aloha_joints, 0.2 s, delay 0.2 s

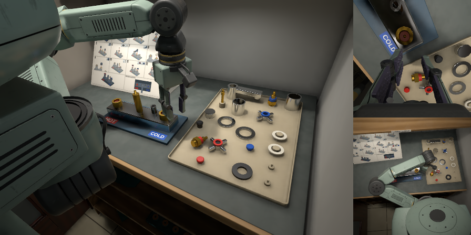R joints -72 113 63 134 58 96 46, 524 -5 93, 3 7 -100, 91 -40 0, 36. Torso joints 582. Base. Camera 154 -286 403, 65 48 -59, 55 -83 -9
[-1.249, 1.964, 1.094, 2.335, 1.018, 1.671, 0.796, 0.30, 0.582, 0.000, 0.000, 0.000]

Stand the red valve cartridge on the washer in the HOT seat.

[-1.178, 1.985, 1.127, 2.331, 1.016, 1.669, 0.434, 0.30, 0.583, 0.000, 0.000, 0.000]
